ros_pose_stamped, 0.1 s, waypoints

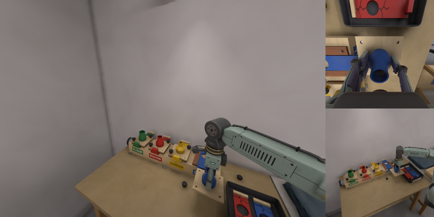R 656 23 137, 0 0 -100, -100 1 0, 56. Base. Camera 240 42 569, 85 43 -29, 45 -89 0
pose: {position: {x: 0.6559, y: 0.0231, z: 0.1371}, orientation: {x: -0.705, y: 0.709, z: -0.002, w: 0.001}}
gripper: {position: 0.0560}
base: {forward: 0.0000, left: 0.0000, turn_left: 0.000}

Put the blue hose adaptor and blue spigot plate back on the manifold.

pose: {position: {x: 0.6629, y: 0.0244, z: 0.1827}, orientation: {x: -0.705, y: 0.709, z: -0.002, w: -0.002}}
gripper: {position: 0.0531}
base: {forward: -0.0001, left: 0.0000, turn_left: 0.000}
